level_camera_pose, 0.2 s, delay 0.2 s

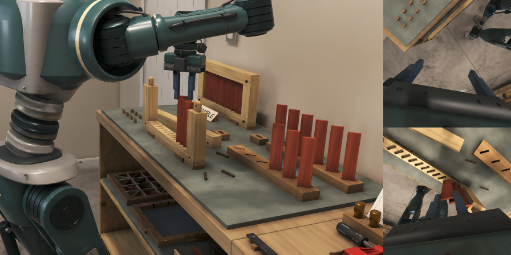R -11 290 1349, 0 100 -1, 94 0 -35, 31. L -409 212 1636, 0 100 0, -44 0 -90, 110. Base. Camera 484, 1 27 96, 100 -4 0
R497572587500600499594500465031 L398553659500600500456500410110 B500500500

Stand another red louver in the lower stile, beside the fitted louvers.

R497574587500600499594500465000
